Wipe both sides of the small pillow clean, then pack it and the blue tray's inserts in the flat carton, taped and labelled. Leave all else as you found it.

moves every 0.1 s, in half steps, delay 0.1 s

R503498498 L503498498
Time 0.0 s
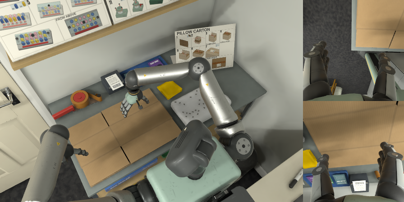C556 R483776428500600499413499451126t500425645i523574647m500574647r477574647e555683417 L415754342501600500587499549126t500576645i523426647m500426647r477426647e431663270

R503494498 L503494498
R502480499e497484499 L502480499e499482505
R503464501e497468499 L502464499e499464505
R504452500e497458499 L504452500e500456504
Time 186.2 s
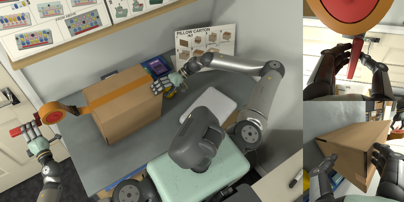C556 R517754438427560467446420474090t500448646i523557646m500556646r477555646e637694424 L370735376441492581495600506017t500520645i523488646m500486646r477484646e414706250

L495576596498474497500
R504502500 L498576594497474495500
R505492497 L504578593497484490500
R505480497 L507576589498496485500
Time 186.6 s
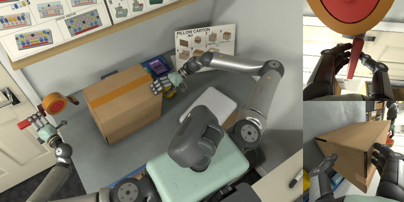C556 R517754438427560467446420474090t500448646i523556646m500556646r477555646e638693424 L366752398427496568496600502016t500520645i523488646m500486646r477484646e404716288

R507468503504498502500i500496501m500495501 L506576585498508480500
R508464509509496511500t500501500i500497500m500497500r500497500 L509578581496522474500
R516480527518490526500t500500499i500499500m500499500r500499500 L511578573493528469500
R525502546527482542500t500496500i500502500m500503500r500503500 L511576566489528467500e503504533
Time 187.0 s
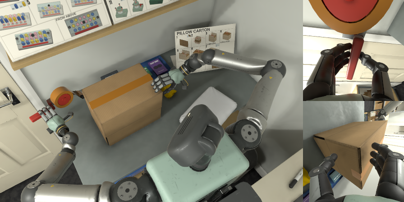C556 R518748440425558468449419471085t500448646i523552647m500551647r477552647e639693423 L367767415432506573508600499016t500520645i523488646m500486646r477484646e405720298

R530516559533478552500t500493500i500506500m500507500r500506500 L514574555486522469500e504500535
R530518561535478554500t500492500i500506500m500507500r500507500 L515570540479516473500e504500530
R525518557536480556500 L514564524473508474500e503496528
R515516549537482555500t500497499r500502500 L512552512469504475500
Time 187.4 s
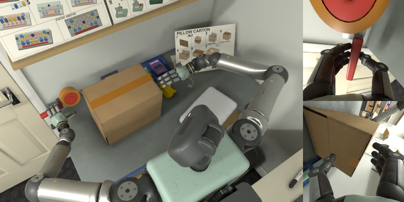C556 R523750451413537467485417447095t500443646i523556647m500556647r477556647e643700421 L370785428448528580527595484017t500520645i523488646m500486646r477484646e406721304

R505516536536482553500 L508540505467502476500
R497516525536482556500 L505528504465500477500
R488518519536484556500 L503516505461500474500
R482518517535484554500 L500508504460500472500
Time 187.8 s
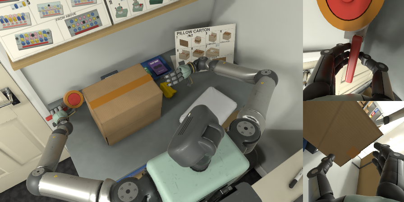C556 R525753461409510460526437426099t500441645i523558647m500558647r477558647e636712425 L371796430456556570542582461017t500520644i523486647m500485646r477484646e406718311

R481516516536484556500 L501508502459500473500i500508497m500512495r500516494
R480516514536484556500 L500512500457502475500e536478604
R478516511531484552500 L500510500461502477500i500510496m500513495r500515494
R475514505529486548500 L500508500465500481500
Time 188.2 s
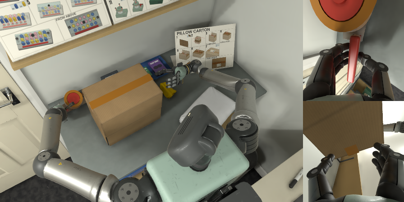C556 R521757465416487448554476419099t500440645i523558647m500558647r477558647e619733427 L371799431470582548556556439017t500519644i523484647m500485646r477485646e411713327

R470508492519492533500 L501508497473500486500
R465500481506496515500 L501502497483500491500t500478490i500512496
R477492481 L504496495492500498500
hold
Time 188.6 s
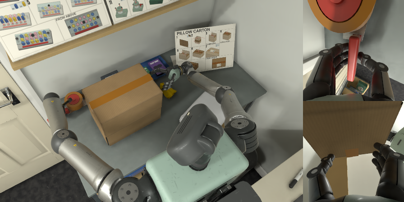C556 R514759464425475439562502422099t500440645i523558647m500558647r477558647e600744426 L371801431481593530562535430017t500518644i523484647m500484647r477484646e424713348

L504496495499502505500
L502498496
R499498498
L502498496499502503500
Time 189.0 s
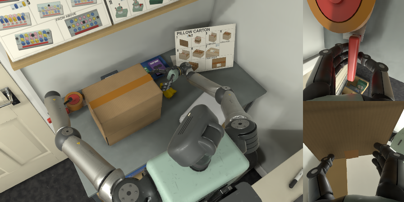C556 R514759463424475439562502422099t500440645i523558647m500558647r477558647e600744426 L371801431480593529561535429017t500518644i523484647m500484647r477484646e425713348

hold
R500496496
R499494494
Lt500479491m500515494
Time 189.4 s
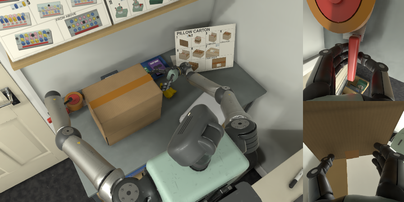C556 R514759463424475439562502422099t500440645i523558647m500558647r477558647e599744426 L371801431480594529561535429017t500518644i523484647m500484647r477484646e425713349

hold
hold
L503498493t500486495i500508497m500510496r500510496
Lt500497499i500502499m500502499r500502499
L502498496t500501500i500499500m500499500r500499500
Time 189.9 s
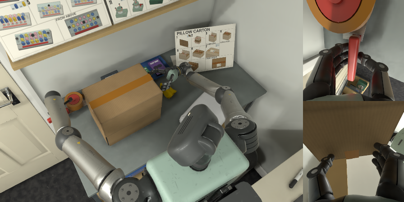C556 R513759463425475439562502422099t500440645i523558647m500558647r477558647e600744426 L371801431480594529561535429017t500518644i523484647m500484647r477484646e424713348

hold
L503496498500500500500m500500499r500499500
Lt500500499i500500499m500499500
L504496495t500502500i500497500m500497500r500496500
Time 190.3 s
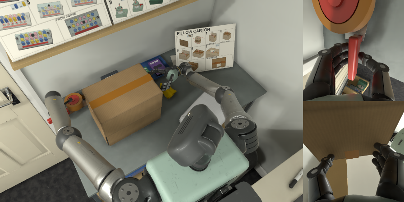C556 R513759463424475439562502422099t500440645i523558647m500558647r477558647e600744426 L371801431480594529561535429022t500521644i523482647m500482647r477482647e425713349

Lt500508500i500490499m500490500r500492500
Lt500514501i500488500m500488500r500489500
R501498497 Lt500515501i500487500m500487500r500487500
Lt500514501i500488500m500488500r500487500
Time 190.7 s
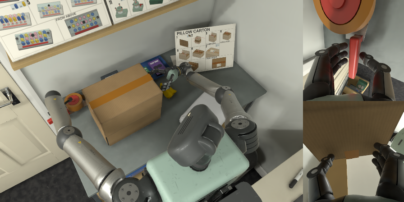C556 R514759463424475439562502422099t500440645i523558647m500558647r477558647e600744426 L371801431480594529561535429035t500527644i523474647m500475647r477476647e425713349

Lt500509500i500491500m500491500r500490500
Lt500505500
Lt500502500
hold
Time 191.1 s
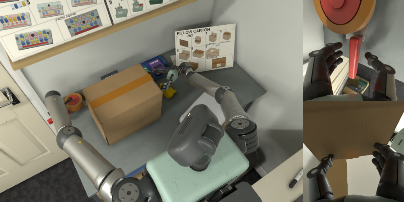C556 R514759463424475439562502422099t500440645i523558647m500558647r477558647e600744426 L371801431480594529561535429059t500540645i523463647m500463647r477463647e425713349

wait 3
L504498491
L506496490
L504496491
hold
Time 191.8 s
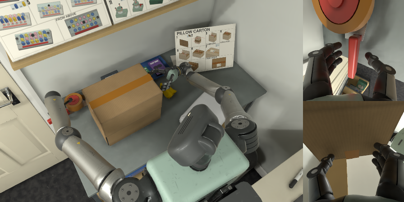C556 R514759463424475439562502422099t500440645i523558647m500558647r477558647e600744426 L371801431480594529561535429060t500540645i523462647m500462647r477463647e424712348

hold
R502504496499504498500 L505488492
R501512495499506498500 L507474489
R502514492499506498500 L512454481
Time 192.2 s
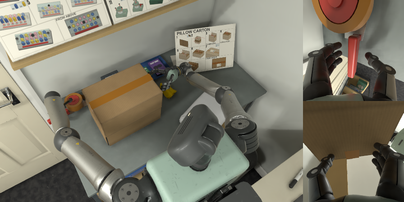C556 R514760463423475441561501421099t500440645i523558647m500558647r477558647e601745426 L371800430480594529561535429060t500540645i523462647m500462647r477463647e422711345

R500512493499506498500 L516440476501502502500
R501506495501504497500 L520438472506510506500
L526442470513518511500t500501500i500498500m500498500r500498500
L532456467523530514500t500505500i500495500m500495500r500494500
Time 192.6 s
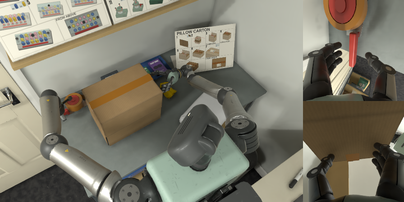C556 R514762463421476444558500419099t500440645i523558647m500558647r477558647e603745425 L374789426479592531558538428060t500540645i523462647m500462647r477462647e414705334

L535466465529540522500t500508500i500491500m500491500r500491500
L539474463535550528500t500511500i500489500m500489500r500489500
L543476463541558529500t500512500i500488500m500488500r500488500
L545478462542558531500t500513500i500488500m500488500r500488500
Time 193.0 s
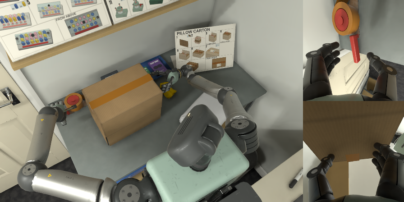C556 R513762463421476444558500419099t500440645i523558647m500558647r477558647e603745425 L383780419478577560522564426077t500548645i523453647m500453647r477453647e403705298

L544478460543558533500t500510500i500491500m500491500r500491500
L544476464545560532500
L546474468544560534500m500497499
L550472470545558536500
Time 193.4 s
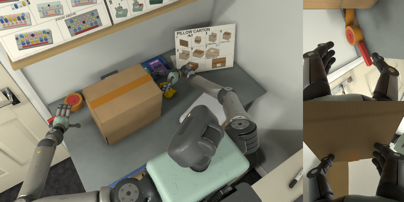C556 R513762462421476444558500419099t500440645i523558647m500558647r477558647e603745425 L392775412492553584482582446097t500558645i523443647m500443647r477443647e404709280

L553470471546558538500
L552472474546556538500
L551472476548556537500
L544476481550554538500
